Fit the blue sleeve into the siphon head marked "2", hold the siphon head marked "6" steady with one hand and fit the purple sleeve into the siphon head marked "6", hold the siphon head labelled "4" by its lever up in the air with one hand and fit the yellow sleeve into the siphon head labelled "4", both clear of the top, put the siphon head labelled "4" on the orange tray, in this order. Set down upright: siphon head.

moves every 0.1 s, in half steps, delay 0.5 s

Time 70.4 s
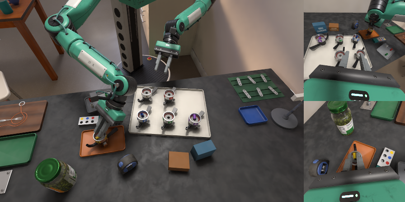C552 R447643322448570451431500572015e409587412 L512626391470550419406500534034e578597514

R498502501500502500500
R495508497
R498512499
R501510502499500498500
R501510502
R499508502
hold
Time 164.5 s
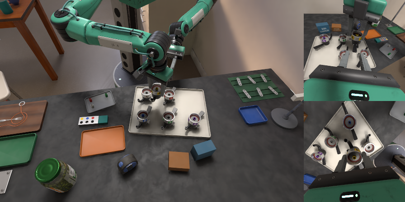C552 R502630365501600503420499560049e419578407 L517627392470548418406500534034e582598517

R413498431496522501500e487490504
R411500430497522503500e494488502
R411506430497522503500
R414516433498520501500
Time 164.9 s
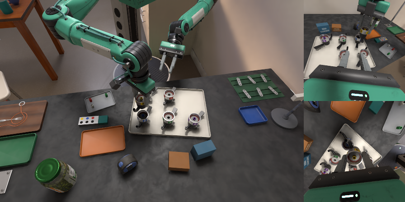C552 R482631348501600503432499573049e411576409 L517626392470548418406500534034e582597517

R425530441498520501500
R439544453497520503500
R463548471497516503500
R484542488
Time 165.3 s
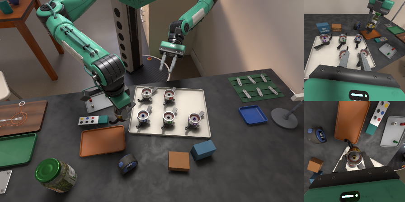C552 R462632333501600501445499583049e409574410 L517626392470548418406500534034e582598517

R498528501498504501500
R501510504
R499500504500500500500
R499496504
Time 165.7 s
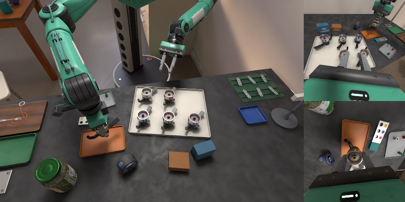C552 R449639324500600500456500590049e412577409 L517626392470548418406500534034e582598517

hold
hold
hold
R501508504
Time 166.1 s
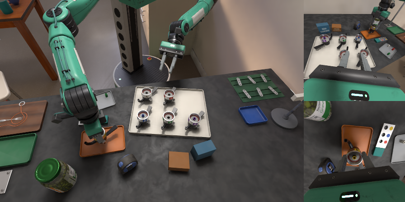C552 R448645323500600500458500591049e413579409 L517626392470548418406500534034e582598517

R501520504
R499522502
R499516502
R499512504
R501508504
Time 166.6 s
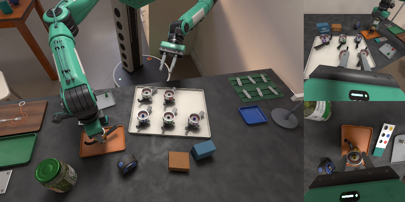C552 R448646323500600500458500591049e413579409 L517626392470548418406500534034e582598517

R501504504
hold
hold
R501502502500500500517
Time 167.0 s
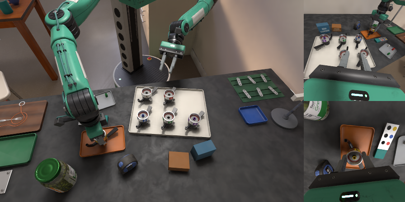C552 R448650323500600500458500591049e414581409 L517626392470548418406500534034e582598517

hold
hold
hold
R499492504
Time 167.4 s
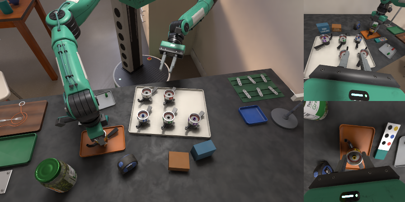C552 R448651323500600500458500591049e414581409 L517626392470548418406500534034e582598517

R499478504
R499460502
R499444502
R501434504
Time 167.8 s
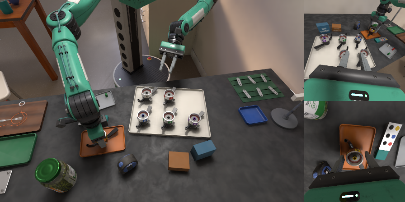C552 R448651323500600500458500591066e415581409 L517626392470548418406500534034e582598517

R501428504
R499428502
R499444502
R501462502
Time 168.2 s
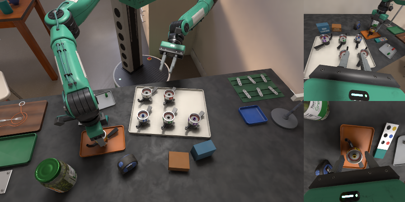C552 R448645323500600500458500591066e413579409 L517626392470548418406500534034e582598517

R501480504
hold
hold
hold
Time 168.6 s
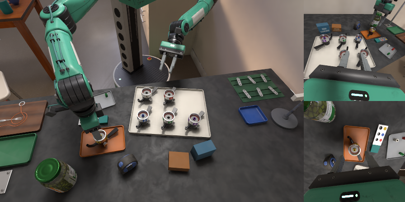C552 R448632323500600500458500591066e411575409 L517626392470548418406500534034e582598517

hold
hold
R499496502
hold
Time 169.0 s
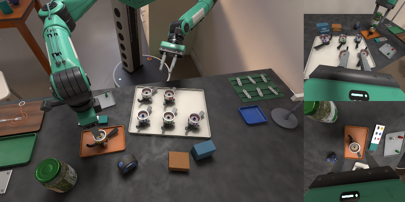C552 R448629323500600500458500591066e411574409 L517626392470548418406500534034e582598517

hold
hold
hold
hold
